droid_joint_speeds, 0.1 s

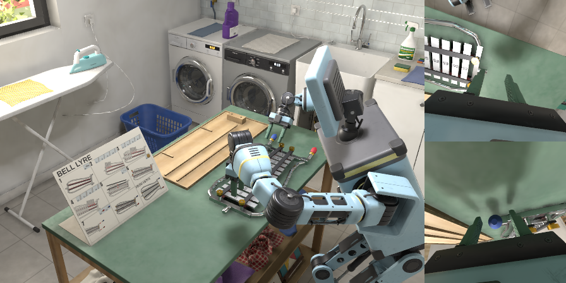R joints 125 117 -103 106 -57 70 -75, 315 -537 32, 35 52 -77, -83 56 1, 60. L joints 129 21 -82 90 -81 101 -140, 513 68 167, 1 0 -100, 51 86 0, 44. Torso joints 379. Base. Camera 575 1359 1145, 2 -86 -51, -100 -3 0

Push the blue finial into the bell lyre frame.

[-0.04, 0.09, 0.40, -0.12, 0.09, 0.41, 0.02, 0.46, 0.00, 0.00, 0.00, 0.00, 0.00, 0.00, 0.00, 0.60, 0.000, 0.000, 0.000, 0.00]
